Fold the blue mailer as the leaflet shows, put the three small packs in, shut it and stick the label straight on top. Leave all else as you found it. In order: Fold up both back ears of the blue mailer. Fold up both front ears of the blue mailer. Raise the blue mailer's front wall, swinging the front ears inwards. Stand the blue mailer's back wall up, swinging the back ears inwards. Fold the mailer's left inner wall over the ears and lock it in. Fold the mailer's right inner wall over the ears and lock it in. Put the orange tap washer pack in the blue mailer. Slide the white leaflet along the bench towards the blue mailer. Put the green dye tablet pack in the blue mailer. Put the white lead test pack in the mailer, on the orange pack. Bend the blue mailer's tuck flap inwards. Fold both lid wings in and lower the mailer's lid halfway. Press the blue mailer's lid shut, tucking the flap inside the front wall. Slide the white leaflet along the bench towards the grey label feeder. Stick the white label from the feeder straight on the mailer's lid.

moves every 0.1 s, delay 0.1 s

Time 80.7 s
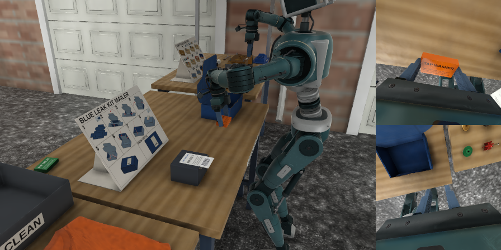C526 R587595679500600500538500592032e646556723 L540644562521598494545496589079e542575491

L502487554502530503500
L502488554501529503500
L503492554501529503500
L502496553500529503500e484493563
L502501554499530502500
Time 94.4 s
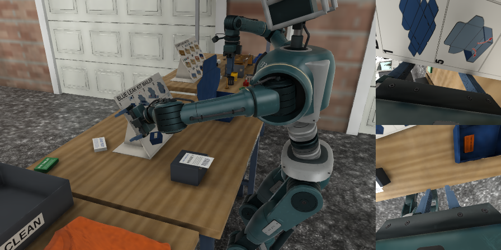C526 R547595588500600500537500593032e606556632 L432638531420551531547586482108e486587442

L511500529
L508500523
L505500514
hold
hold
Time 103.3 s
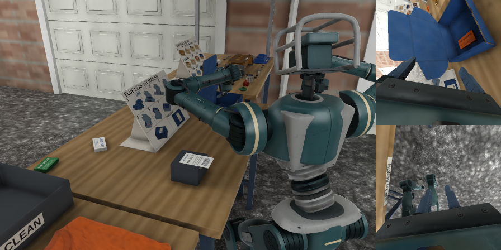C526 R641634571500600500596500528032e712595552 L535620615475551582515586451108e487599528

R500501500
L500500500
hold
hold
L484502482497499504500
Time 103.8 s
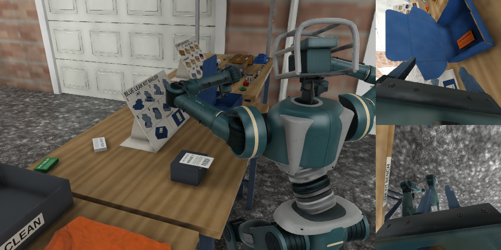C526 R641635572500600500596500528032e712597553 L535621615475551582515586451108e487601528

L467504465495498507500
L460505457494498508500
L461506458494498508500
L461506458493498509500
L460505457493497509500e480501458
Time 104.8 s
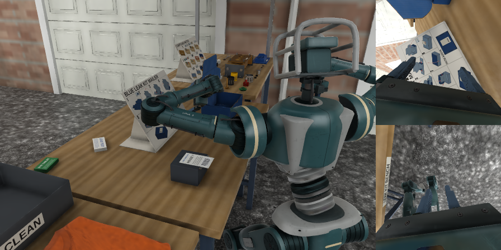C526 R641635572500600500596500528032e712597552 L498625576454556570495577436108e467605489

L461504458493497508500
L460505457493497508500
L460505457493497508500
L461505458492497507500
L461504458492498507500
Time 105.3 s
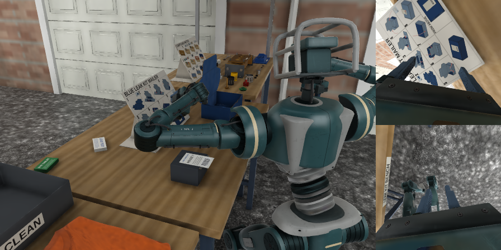C526 R641635571500600500596500528032e712597552 L477628554443556560488567427108e466614461

L462504458492498507500e518523454
L461505457491497507500e520523457
L461504458491497507500e522520462
L461503458492498507500e525518465
L461504456492498507500e528516465
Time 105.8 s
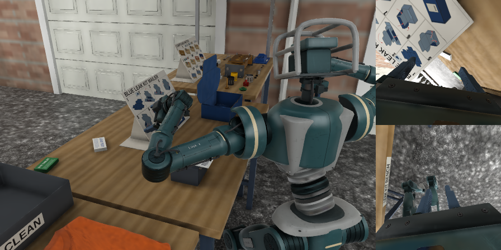C526 R641635572500600500596500528032e712597552 L455630531434556549483553417108e475626436

L462504457492497507500e526512471
L460505460491497507500e522508478
L457507464491498506500e518505483
L452509470491498506500e511501490
L450511478491497506500e502497497
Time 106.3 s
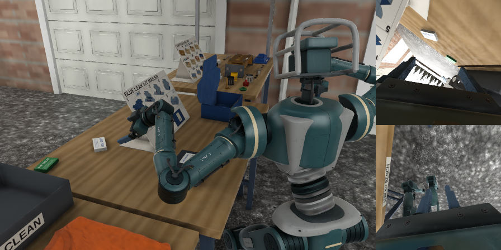C526 R641635572500600500596500528032e712597552 L433632510425554538481537409108e488632421

L447513488492497506500e493493505
L447514497492498505500e486491511
L447516503492498504500e479489520
L448516507493498504500e478489523
L447516509493498504500e477489527
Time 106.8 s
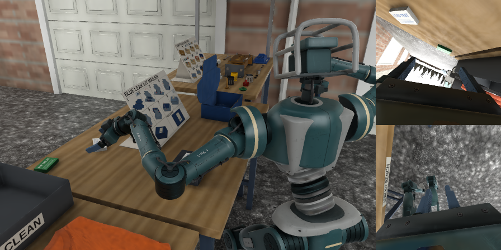C526 R641635571500600500596500528032e712597552 L408639504419552527482522404108e484628425

L447516510493498504500e476490532
L449516510494498504500
L448515510494498504500
L448516511493498504500
L452515511494498503500
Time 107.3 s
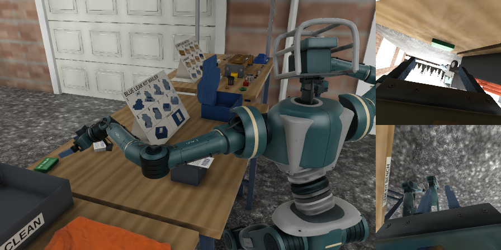C526 R641635571500600500596500528032e712597552 L376649508414549517485507401108e472622442

L470508507496499502500
L490502504
hold
hold
hold
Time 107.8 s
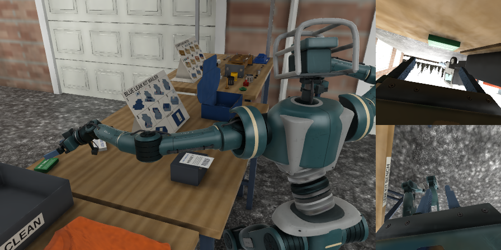C526 R641635571500600500596500528032e712597552 L363653511413547512486500401108e467619455

hold
hold
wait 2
L490513499
L480526498
L478530498
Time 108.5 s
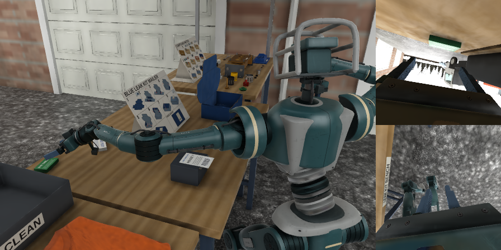C526 R641635571500600500596500528032e712597553 L362655511413547512486500401108e467618457

L482527498
L486523499
L489519501
L494511502
hold
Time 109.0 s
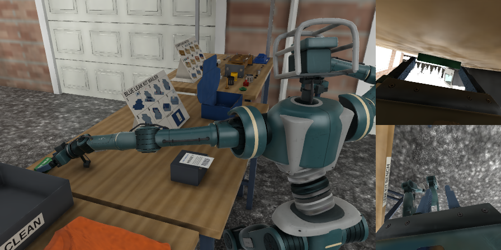C526 R641635572500600500596500528032e712597552 L352668510413547512486500401108e465620472

hold
L500500499500500500497
hold
hold
L500499500500500500497
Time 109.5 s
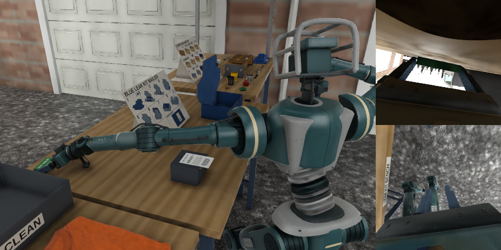C526 R641635572500600500596500528032e712597552 L352670511413547512486500401105e464621473

hold
L500500500500500500497
hold
L500500500500500500497
hold
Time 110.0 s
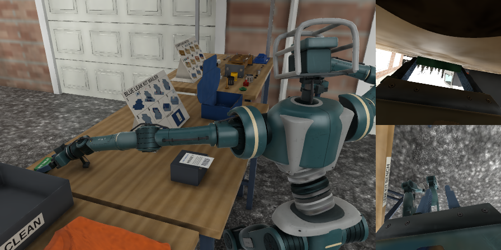C526 R641635572500600500596500528032e712597553 L352669510413547512486500401099e464621473

L500500500500500500497
hold
L500500500500500500497
hold
L500500500500500500497
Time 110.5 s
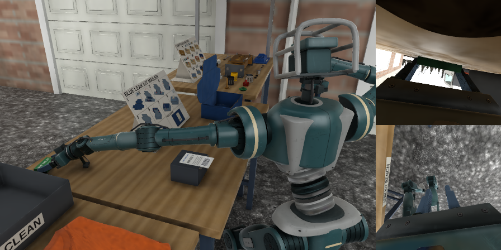C526 R641635572500600500596500528032e712597553 L352669510413547512486500401090e464621473

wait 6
L500500499
hold
hold
hold
L500486500
L500470500
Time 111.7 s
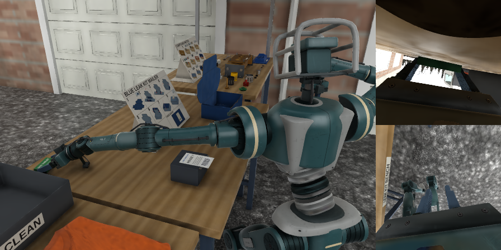C526 R641635571500600500596500528032e712597553 L352669510413547512486500401089e464621473

L500457500
L500454499
L500469499
hold
hold
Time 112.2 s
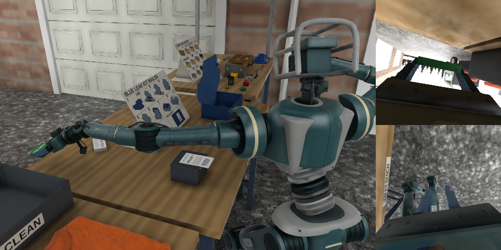C526 R641635571500600500596500528032e712597553 L352651510413547512486500401089e465617467

hold
hold
R500497500e500497500 L500497500e500495500
R500491500e500491500 L500491500e500489500
R500485500e500484500 L500484501e500483500
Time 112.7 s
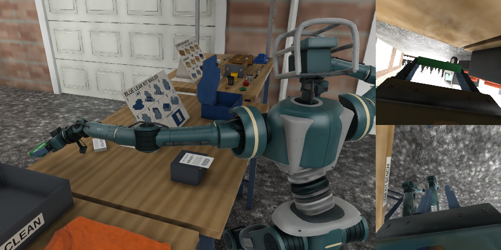C526 R641634572500600500596500528032e712597553 L352650510413547512486500401089e465616467

R500479500e500479500 L500479500e500479500
R500475500e499477500 L500475500e500477499
R500473500e499477500 L500474500e500478499
R500477500e499479500 L500477500e500480499
R500481500e500481500 L500481500e500481499
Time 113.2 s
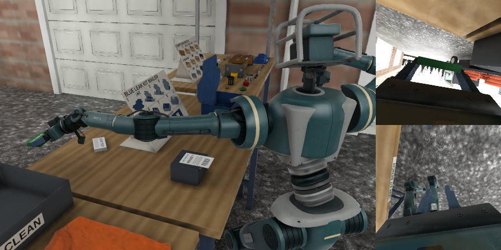C526 R641622571500600500596500528032e711586553 L352639510413547512486500401089e465605467

R500482500e500481500 L500481500e500481500
R500481500e500481500 L500481500e500481500
R500480500e500481500 L500480500e500481500
R500482500e500482500 L500482500e500482500
R500483500e500482500 L500483500e500482500
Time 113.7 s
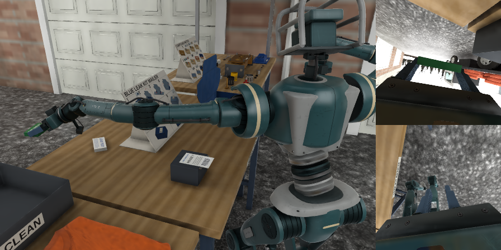C526 R641613572500600500596500528032e711575552 L352629510413547512486500401089e465595467

R500482500e500481500 L500482500e500481500
R500481500e500481500 L500480500e500481500
R500481500e500481500 L500481500e500481500
R500482500e500482500 L500482500e500482500
R500482500e500482500 L500482500e500481500
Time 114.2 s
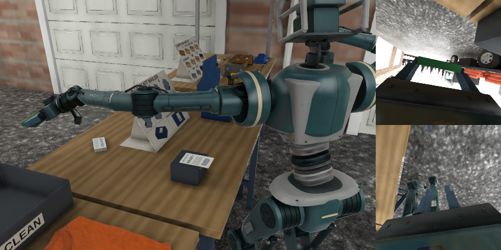C526 R641602572500600500596500528032e711565552 L352618510413547512486500401089e465585467

R500484500e501482500 L500484500e500482500
R500489500e501484500 L500488500e500483501
R500495500 Le500490501
hold
hold
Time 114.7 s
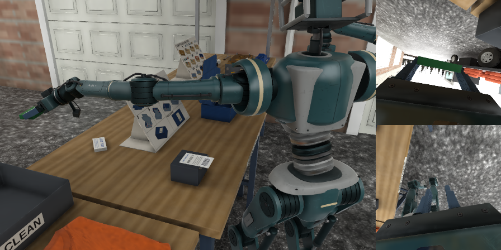C526 R641595571500600500596500528032e712557553 L352611510413547512486500401089e465576467

hold
hold
L500499500
B502499493
B507497480
B512494465
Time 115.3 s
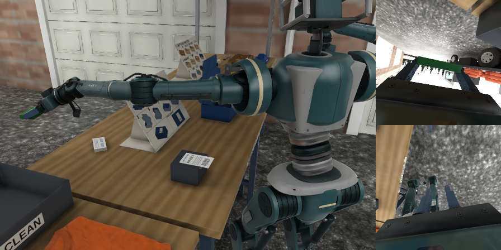C526 R642595571500600500596500527032e712557552 L352611511413547513485500401089e465577468

B517492451
B520490440
B522488433
B524487428
B524488429
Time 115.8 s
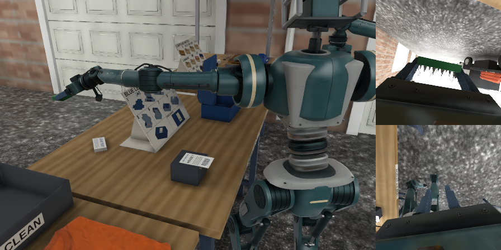C526 R661595572500600500600500509032e726557540 L365611568417547529467500406089e468577504

B522489432
B520490439
B517491448
B513494461
B508496476
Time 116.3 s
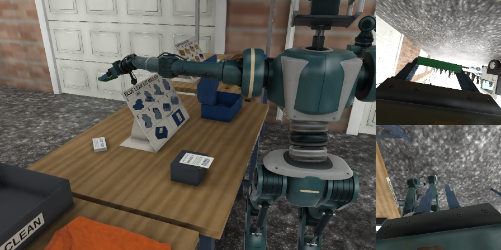C526 R685595568500600500599500485032e740557520 L396611634426547548446500416089e480577547

B503499491
hold
hold
hold
hold
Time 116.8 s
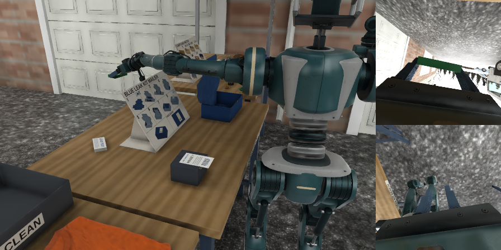C526 R688595566500600500598500480032e742557517 L403611645428547551442500418089e484577555

L508478501499502500500
L515456502498503499500
L520445502497504499500
L522447504497505499500
L528454507497506499500
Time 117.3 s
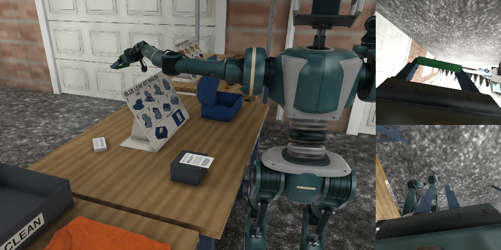C526 R688595566500600500598500480032e742557517 L409596646431549553439498421089e482575551

L536460510496507498500
L544471511496507499500
L551482514497508499500
L554492515497509499500
L555498516496509498500
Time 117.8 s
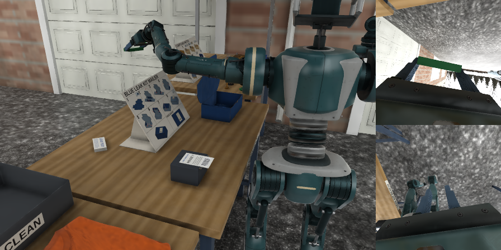C526 R689595566500600500598500480032e742557517 L430577650439554558429495430089e483573551

L556502516496509498500
L557502516497509498500
L556502515497509499500
L557502516497510499500e505491510
L557501516496509498500
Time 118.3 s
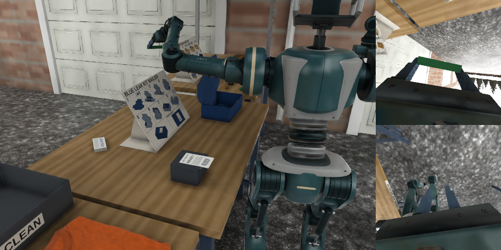C526 R688595566500600500598500480032e742557517 L457577657449559563419493441089e484572554

L555500515497509498500
L557502515496510499500
L556501515496510499500
L556501515497509498500
L557501515497509498500e514487521
